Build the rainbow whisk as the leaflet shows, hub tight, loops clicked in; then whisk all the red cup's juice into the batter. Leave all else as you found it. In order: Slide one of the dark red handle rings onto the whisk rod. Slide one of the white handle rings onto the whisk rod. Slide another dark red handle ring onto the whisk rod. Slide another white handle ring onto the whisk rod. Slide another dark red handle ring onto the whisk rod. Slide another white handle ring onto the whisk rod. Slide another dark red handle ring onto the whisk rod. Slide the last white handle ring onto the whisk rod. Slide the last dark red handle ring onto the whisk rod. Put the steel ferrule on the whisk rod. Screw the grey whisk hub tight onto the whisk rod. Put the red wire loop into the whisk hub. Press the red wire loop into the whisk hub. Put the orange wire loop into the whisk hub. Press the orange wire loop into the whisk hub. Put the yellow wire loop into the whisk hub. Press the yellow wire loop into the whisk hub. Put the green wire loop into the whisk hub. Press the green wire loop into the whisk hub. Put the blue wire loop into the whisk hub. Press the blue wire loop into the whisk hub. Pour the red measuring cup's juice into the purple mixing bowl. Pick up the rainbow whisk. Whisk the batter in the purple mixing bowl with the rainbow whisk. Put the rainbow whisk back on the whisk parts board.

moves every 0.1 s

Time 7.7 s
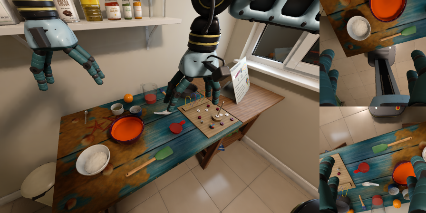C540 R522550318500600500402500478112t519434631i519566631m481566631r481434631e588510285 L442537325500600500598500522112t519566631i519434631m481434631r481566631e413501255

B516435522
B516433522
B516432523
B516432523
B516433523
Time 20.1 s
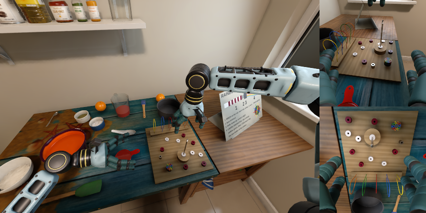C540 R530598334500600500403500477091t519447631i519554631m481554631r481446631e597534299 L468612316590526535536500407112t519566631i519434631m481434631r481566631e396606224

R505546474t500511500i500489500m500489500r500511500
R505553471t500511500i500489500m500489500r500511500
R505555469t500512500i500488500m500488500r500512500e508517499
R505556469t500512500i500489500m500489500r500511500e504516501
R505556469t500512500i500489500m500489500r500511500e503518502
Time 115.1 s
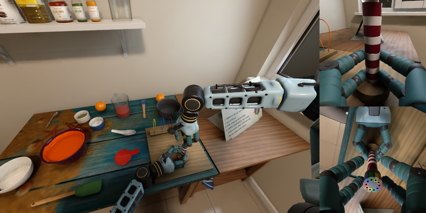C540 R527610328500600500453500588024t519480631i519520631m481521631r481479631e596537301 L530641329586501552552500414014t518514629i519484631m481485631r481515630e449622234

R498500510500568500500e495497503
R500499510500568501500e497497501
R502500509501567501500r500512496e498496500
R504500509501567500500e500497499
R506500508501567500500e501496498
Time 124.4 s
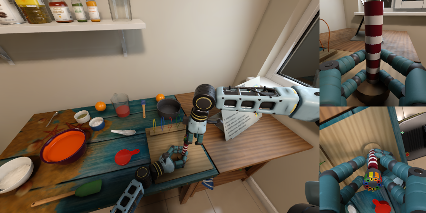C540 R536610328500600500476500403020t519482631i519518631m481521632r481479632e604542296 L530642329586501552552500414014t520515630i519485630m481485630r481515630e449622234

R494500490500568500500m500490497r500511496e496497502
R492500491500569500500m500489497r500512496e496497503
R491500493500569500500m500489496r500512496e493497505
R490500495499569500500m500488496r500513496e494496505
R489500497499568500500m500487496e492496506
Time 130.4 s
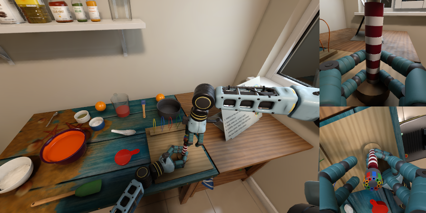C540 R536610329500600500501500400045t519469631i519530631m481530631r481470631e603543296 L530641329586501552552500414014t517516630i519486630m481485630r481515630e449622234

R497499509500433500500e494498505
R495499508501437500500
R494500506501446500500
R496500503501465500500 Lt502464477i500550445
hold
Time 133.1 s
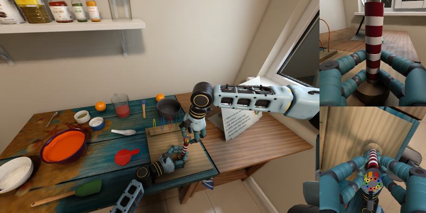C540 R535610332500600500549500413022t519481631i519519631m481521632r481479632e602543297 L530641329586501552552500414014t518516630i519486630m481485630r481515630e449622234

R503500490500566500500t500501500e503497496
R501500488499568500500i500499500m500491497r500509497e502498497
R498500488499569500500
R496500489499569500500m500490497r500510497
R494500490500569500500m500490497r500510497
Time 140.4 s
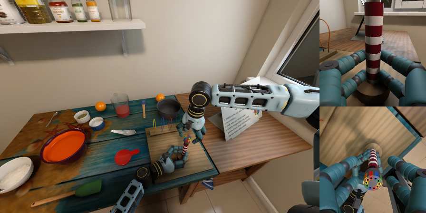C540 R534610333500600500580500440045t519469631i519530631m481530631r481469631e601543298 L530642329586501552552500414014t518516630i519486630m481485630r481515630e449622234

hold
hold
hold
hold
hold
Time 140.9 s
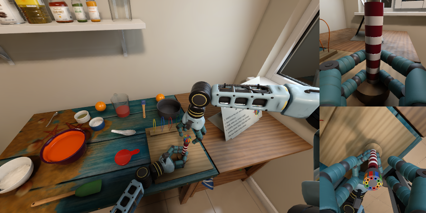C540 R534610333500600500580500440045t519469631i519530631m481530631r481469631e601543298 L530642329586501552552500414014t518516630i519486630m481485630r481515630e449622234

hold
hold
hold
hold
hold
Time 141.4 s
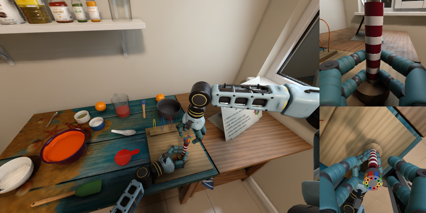C540 R534610333500600500580500440045t519469631i519530631m481530631r481469631e601543298 L530642329586501552552500414014t518516630i519486630m481485630r481515630e449622234

hold
Rt500506500i500494500m500494500r500506500
Rt500512500i500488500m500488500r500512500
Rr500512500
Rt500512497i500482495m500482495r500518495
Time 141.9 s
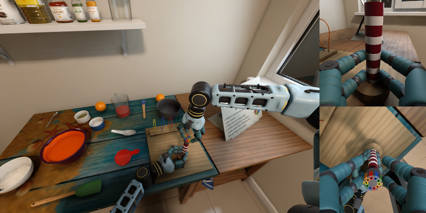C540 R534610333500600500580500440023t519480631i519520631m481522631r481478631e601543298 L530642329586501552552500414014t518516630i519486630m481485630r481515630e449622234

Rt500525487i500463479m500462478r500538479
Rt500534477i500453461m500449458r500550459
Rt500521487i500470477m500454467r500545468
R500500500t500488506i500517508m500498501r500502501
R500501500500503500500
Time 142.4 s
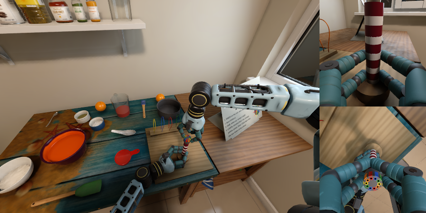C540 R534610333500600501580500439001t519489628i519506626m481521631r481479631e601543298 L530642329586501552552500414014t518516630i519486630m481485630r481515630e449622234

R502501497500519500500i500517507r500503501
R504501495500538500500m500495500
R505501492500555500500i500504501r500505499e505499495
R504501490500564500500i500501500m500494499r500506499e503498496
R502501489499568500500m500493498r500507499e504499496
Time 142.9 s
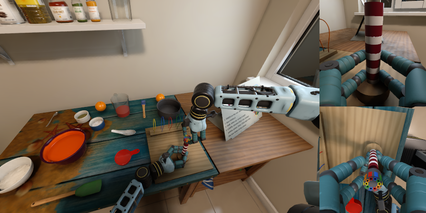C540 R536610331500600501524501403022t519481631i519519631m481521632r481479632e603543297 L530641329586501552552500414014t518516630i519486630m481485630r481515630e449622235

R500501488499569500500e503499497
R498501489499569500500t500501500i500499500m500492498r500507498e500498499
R496501489500569499500m500492497r500508497
R493501490500569499500m500491497
R491501491500569500500r500509497
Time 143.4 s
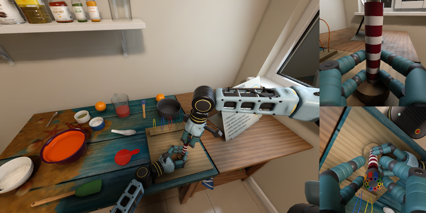C540 R534611326500600500427501432020t519482631i519518631m481521632r481479632e603542296 L530641329586501552552500414014t518516630i519486630m481485630r481515630e449622235

R490501494500569500500m500490497e494496505
R490500496499569500500m500489497r500510497e493493505
R489500498499569500500e492493506
R488500500500569500500m500488496r500511497e491495507
R489501502500569500500e490495507
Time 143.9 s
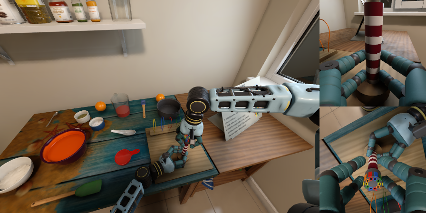C540 R530611325500600500405501530020t519482631i519518631m481521632r481479632e600540299 L530642329586501552552500414014t518516630i519486630m481485630r481515630e449622235

R490501504500569500500m500487496e491495506
R491500506500569501500r500512496e492496505
R493500508500569501500m500487496r500513496e491496505
R495500509500569500500m500486496
R497501510500569500500r500514496
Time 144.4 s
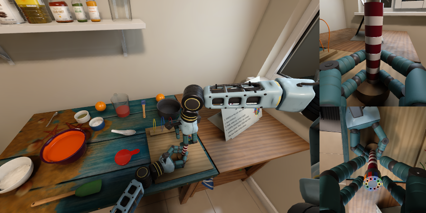C540 R527611328500600499480501598020t519482631i519518631m481520632r481479632e596538301 L530641329586501552552500414014t518516630i519486630m481485630r481515630e449622235

R499501510501569500500e496497502
R502500510501568500500m500485495r500515495e496496501
R504500509500568500500e500496499
R506500508500569500500m500484495e502497498 Lt501464477i499550447r499450443
R508501507500569500500r500516495e503497497
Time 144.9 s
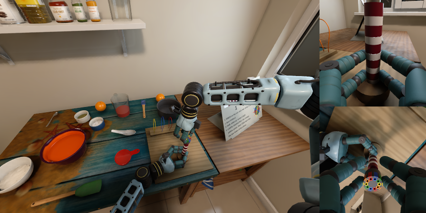C540 R528611333500600499576500565020t519482631i519518631m481520632r481479632e595536301 L530642329586501552552500414014t519516630i519486630m481485630r481515630e449622234

R509500505501568500500
R509500503501563500500m500483494r500517494
R508500501500555500500
R505501500500536499500m500482494r500518494
R502501499500518499500
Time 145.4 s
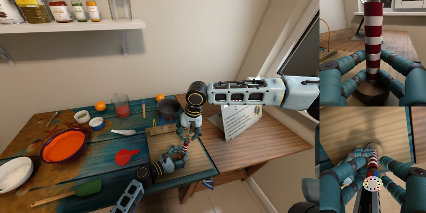C540 R532611334500600500600500490020t519482631i519518631m481520632r481480632e597536300 L530641329586501552552500414014t519516630i519486630m481485630r481515630e449622234

Rr500519493
Rm500481493
hold
Rt500494500i500506500m500487494r500513494
Rt500487500i500512500m500494496r500506496
Rm500496496r500504496
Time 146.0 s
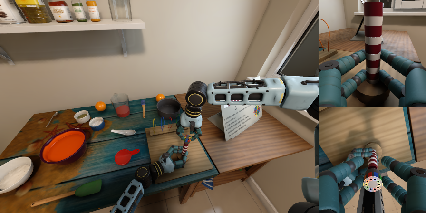C540 R532611334500600500599500488030t519476631i519523631m481521631r481479631e597536300 L530641329586501552552500414014t519516630i519486630m481485630r481515630e449622234

Rt500493500i500508500m500498497r500502497
Rm500499498r500501498
Rm500501499r500500499
R499499499500497500500m500502500r500498500
R496499499500481500500m500504501r500497501e497499502
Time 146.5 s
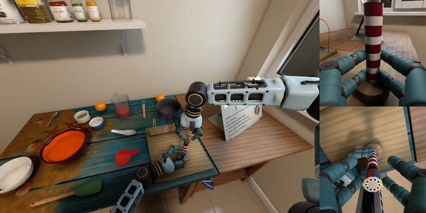C540 R532611334500600500600500491045t519470631i519530631m481523629r481477629e597536300 L530641329586501552552500414014t519516630i519486630m481485630r481515630e449622234

R493499499500462500500m500506502r500495501e495498503
R491499498500445500500m500507502r500494502e495499504
R490499496500437500500r500494502e495501504
R491499494500433500500e498503503
R492500492500432501500e498503502
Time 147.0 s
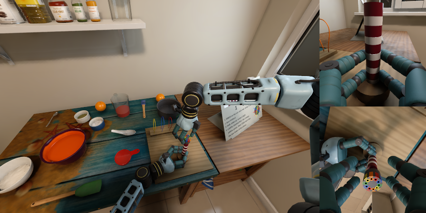C540 R528611333500600500571500570045t519470631i519530631m481530631r481470631e595536301 L530641329586501552552500414014t519516630i519486630m481485630r481515630e449622234

R493499490500431501500e500503501
R495500488500431500500e502503500
R498499488500431500500e503504499
R500499488500431500500e505504498
R502499489500431500500e506505497
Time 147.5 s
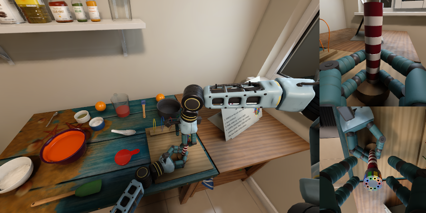C540 R527611328500600500473500596045t519470631i519530631m481530631r481470631e596538301 L530642329586501552552500414014t519516630i519486630m481485630r481515630e449622234

R504500490500431500500e507505496
R506500491500432500500e508505495
R508500492500432500500e509504494
R509499494500431499500
R510500496500431499500
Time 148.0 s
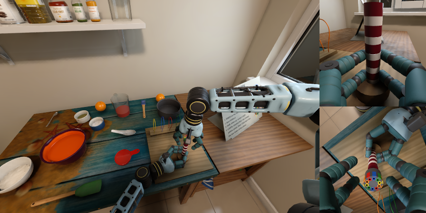C540 R530611325500600500403500524045t519470631i519530631m481530631r481470631e600540299 L530642329586501552552500414014t519516630i519486630m481485630r481515630e449622234

R510499499500431499500
R510500501500431500500e508505494
R510499504500431500500e506503495
R509499505500431499500e503501497
R507499507500432499500e501501499
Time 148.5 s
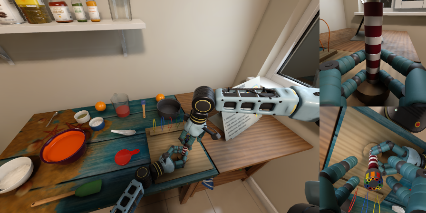C540 R535611326500600500432500427045t519470631i519530631m481530631r481470631e603542296 L530642329586501552552500414014t519516630i519486630m481485630r481515630e449622234

R505500508500432499500e501502500
R503500509500431500500e500503501
R501500510500431500500e499502502
R498499510501431500500e496501504
R496499509501432500500e494499505
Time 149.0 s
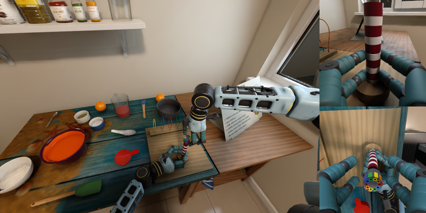C540 R536611331500600500531500405045t519470631i519530631m481530631r481470631e603543297 L530642329586501552552500414014t519516630i519486630m481485630r481515630e449622234

R495499508501437500500
R494499506500445500500
R496499504500463500500
hold
R499500500
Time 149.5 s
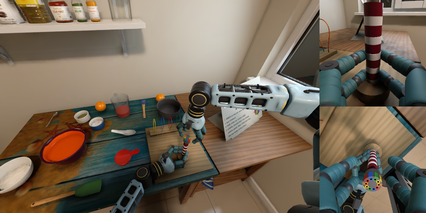C540 R534611333500600500580500440045t519470631i519530631m481530631r481470631e601543298 L530641329586501552552500414014t519516630i519486630m481485630r481515630e449622234

hold
hold
Rt500512500i500488500m500488500r500512500 Lt499464476m500550443
hold
Rt500505500i500495500m500495500r500505500
Rt500512496i500482494m500482494r500519493
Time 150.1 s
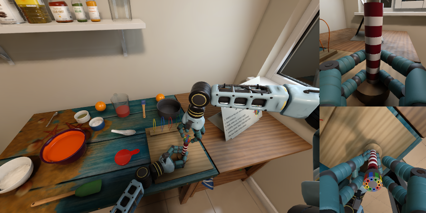C540 R534611333500600500580500440025t519480631i519521631m481522631r481478632e601543298 L530641329586501552552500414014t519516630i519486630m481485630r481515630e449622234

Rt500524488i500464481m500463480r500538479
Rt500534479i500453464m500451462r500550461
Rt500521486i500469476m500454466r500546466
Rt500488506i500516508m500498501r500501501
Ri500517508m500497501r500501501
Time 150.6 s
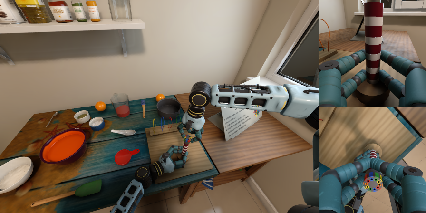C540 R534611333500600500580500440000t519492626i519503624m481520631r481480631e601543298 L530641329586501552552500414014t518516630i519486630m481485630r481515630e449622234

R499500499t500488505r500502501
R500501498500510500500m500495500r500504500
R502501495500528500500t500498500m500494499r500505499
R504501493500547500500r500506499e504499496
R505500491500560500500t500501500m500493498r500507499e505499495
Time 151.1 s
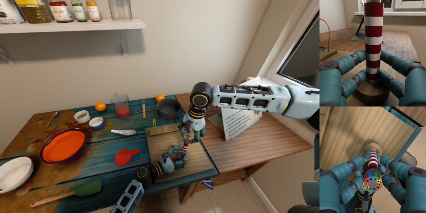C540 R535611332500600500560500420022t519480631i519519631m481521632r481479632e602543298 L530641329586501552552500414014t518516630i519486630m481485630r481515630e449622234

R503500489500566500500m500492498r500507498e504496495
R501500488500568499500t500501500i500499500r500508498
R499501488500569499500t500501500m500491497
R497500489500569500500r500509498
R494500490500569500500m500490497r500509497e499499501
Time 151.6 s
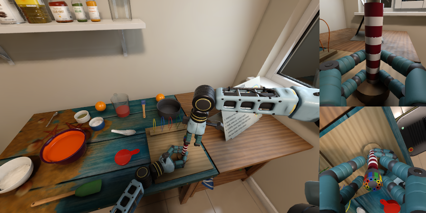C540 R536611328500600500462501407020t519482631i519518631m481521632r481479632e604543296 L530641329586501552552500414014t518516630i519486630m481485630r481515630e449622234

R492500491499569500500m500490497r500510497e496496503
R491500493499569500500e493495505
R490500495500569500500m500489496r500511496e493495505
R489500496500569500500m500488496e492495506
R488500498500569500500r500512496e490494507
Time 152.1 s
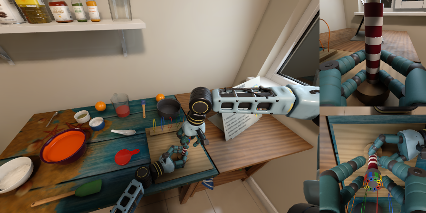C540 R532611325500600500401500488020t519482631i519518631m481521632r481479632e601541298 L530641329586501552552500414014t518516630i519486630m481485630r481515630e449622235

R489500501500569500500m500487496e490495507
R489500504500569500500r500513496e490496507
R491500506500569501500e490496506
R492500507500569501500m500486495r500514496
R494500508500569501500
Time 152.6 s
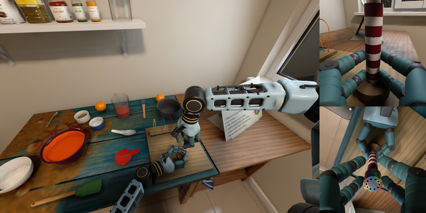C540 R528611327500600500441500581020t519482631i519518631m481521632r481479632e597538301 L530641329586501551551500414014t518516630i519486630m481485630r481515630e449622235

R496500509500569500500m500485495r500515495e493497504
R498500510500569500500e494496503
R500500510500569500500m500484495r500516495e496494501
R503500509501569500500m500484494
R505500509501569500500r500517495
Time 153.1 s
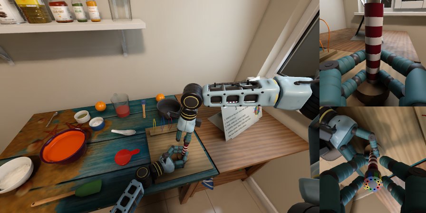C540 R527611331500600499542501591020t519482631i519518631m481520632r481479632e595537302 L530641329586501551551500414014t518516630i519486630m481485630r481515630e449622234

R507500508500569500500m500483494r500517494
R508500506500569500500r500518494e503497497
R509500503500566500500m500482494e504496496
R509500501501561500500r500519494e503496496
R507500500500546499500m500482493r500519493
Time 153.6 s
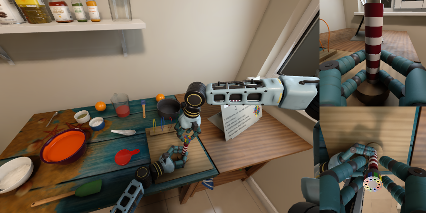C540 R531611334499600500599501512020t519482631i519518631m481520632r481479632e596536300 L530642329586501551551500414014t518516630i519486630m481485630r481515630e449622234

R504500499500527499500m500481493
Rr500520493
Rm500480493
Rr500521492
Rm500480492
Rt500488500i500512500m500492495r500509495
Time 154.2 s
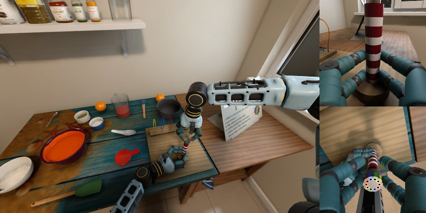C540 R532611334500600500599500488020t519482631i519518631m481520632r481479632e597536299 L530642329586501551551500414014t518516630i519486630m481485630r481515630e449622234

Ri500513500m500494495r500507495
Rt500490500m500496496r500505496
Rm500497497r500503497
Rm500499498r500502498
Rm500500499r500500499
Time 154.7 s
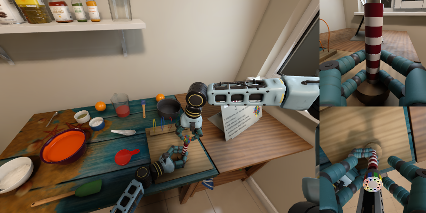C540 R532611334500600500599500488044t519470631i519531631m481522629r481478629e597536299 L530642329586501551551500414014t518516630i519486630m481485630r481515630e449622234

Rm500502500r500499500
Rm500503501r500497500
R498500500500490500500m500504502r500496501
R495500500500473500500m500506502r500494502
R492500498500456500500m500506502r500494502
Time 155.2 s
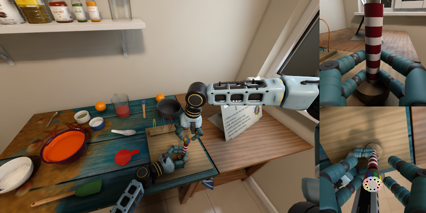C540 R531611334500600500600500501045t519470631i519531631m481526630r481474630e596536300 L530642329586501551551500414014t518516630i519486630m481485630r481515630e449622234

R490499497500444500500e495501504
R490499495500438501500e496500503
R491499493500435501500e496501503
R492499492500435500500e499502502
R494499491500435500500e499503502
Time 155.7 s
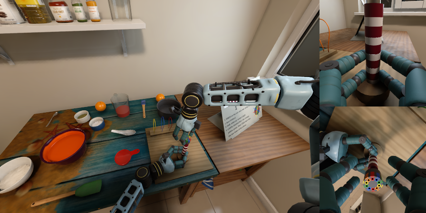C540 R528611332500600500559500580045t519470631i519531631m481530631r481470631e595537301 L530642329586501552552500414014t518516630i519486630m481485630r481515630e449622234

R496499490500435500500e501503500
R498499489500434500500e503504499
R500500489500434500500e505504498
R502500489500435500500e506504497
R504500490500435500500e507504496
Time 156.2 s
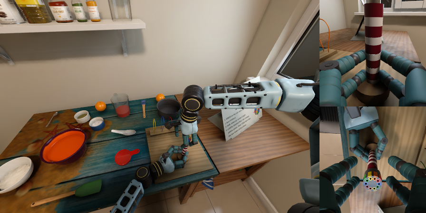C540 R527611328500600500463500593045t519470631i519531631m481530631r481470631e596538301 L530641329586501552552500414014t518516630i519486630m481485630r481515630e449622234

R506499491500435500500e508504495
R507499493500437500500e508504495
R507499495500443500500e508504495
R506500496500457500500
R503500498500475499500
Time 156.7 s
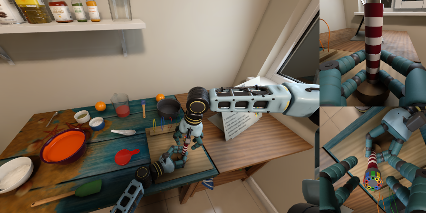C540 R530611325499600500404499529045t519470631i519531631m481530631r481470631e600540298 L530642329586501552552500414014t518516630i519486630m481485630r481515630e449622234

hold
hold
R499499499
hold
hold
Rt500506500i500494500m500494500r500506500
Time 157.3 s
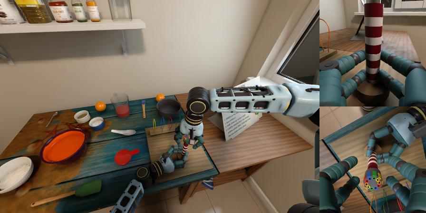C540 R530611325500600500402500521045t519470631i519531631m481530631r481470631e600540299 L530641329586501552552500414014t518516630i519486630m481485630r481515630e449622234

Rt500512500i500488500m500488500r500512500
Rt500506500i500493500m500494500r500506500
Rt500512496i500480494m500481494r500519494
Rt500526487i500461478m500461478r500539478
Rt500537476i500450457m500448456r500552457
